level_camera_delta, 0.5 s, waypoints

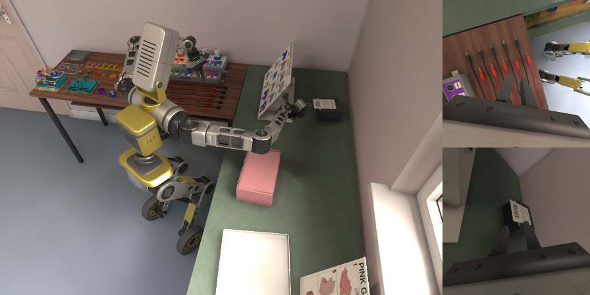R 397 1065 1209, 70 38 60, 50 -86 -5, 30. L -160 1020 1430, 23 95 -21, -67 0 -74, 18. Base. Camera 1942, -4 75 66, 100 5 0

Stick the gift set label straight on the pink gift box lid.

R553533547501501500500 L500500500500500500500 B500500500
